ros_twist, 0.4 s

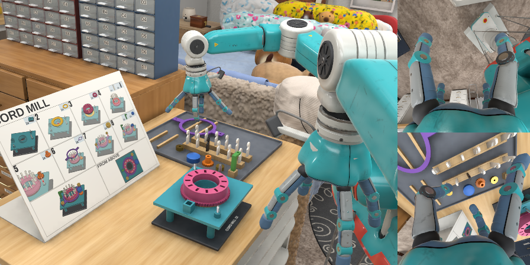R 388 -568 870, -11 3 -99, 28 96 0, 47, tips 0 -35 124, 92 0 112, 0 25 124, -96 0 108. L 304 160 1045, 0 0 -100, 0 -100 0, 126, tips 0 73 123, 73 0 123, 0 -73 123, -73 0 123. Base. Camera 520 581 1380, -10 -89 -44, -99 9 5

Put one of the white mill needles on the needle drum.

right_twist: {linear: {x: -0.007, y: -0.168, z: -0.079}, angular: {x: 0.02, y: 0.06, z: -0.88}}
right_gripper: {position: 0.028}
right_thumb: {thumb_x: 0.000, thumb_y: 0.016, thumb_z: -0.005}
right_index: {index_x: 0.000, index_y: 0.000, index_z: 0.000}
right_middle: {middle_x: 0.000, middle_y: -0.023, middle_z: -0.008}
right_ring: {ring_x: 0.006, ring_y: 0.000, ring_z: 0.005}
left_twist: {linear: {x: 0.000, y: 0.000, z: 0.000}, angular: {x: 0.00, y: 0.00, z: 0.00}}
left_gripper: {position: 0.126}
left_thumb: {thumb_x: 0.000, thumb_y: 0.000, thumb_z: 0.000}
left_index: {index_x: 0.000, index_y: 0.000, index_z: 0.000}
left_middle: {middle_x: 0.000, middle_y: 0.000, middle_z: 0.000}
left_ring: {ring_x: 0.000, ring_y: 0.000, ring_z: 0.000}
cmd_vel: {linear: {x: 0.000, y: 0.000}, angular: {z: 0.000}}
